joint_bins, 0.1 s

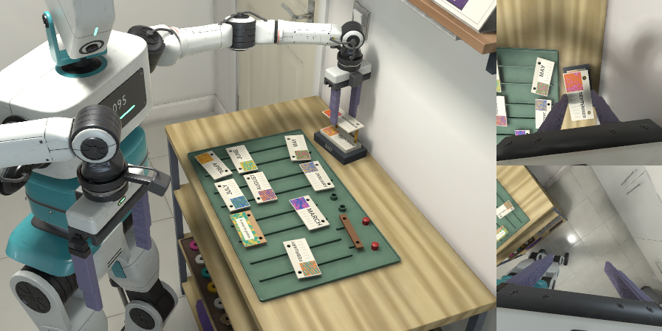R joints -12 127 32 104 -51 95 -150, 372 -347 405, 0 0 -100, 0 -100 0, 128. L joints 62 68 -56 49 -103 89 -56, 445 649 114, 0 0 -100, 56 83 0, 57. Torso joints 392. Base. Camera 837 -898 1149, -32 72 -61, 91 41 0

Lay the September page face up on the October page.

128 128 128 128 128 128 128 255 126 127 128 126 129 125 127 104 128 128 128 128
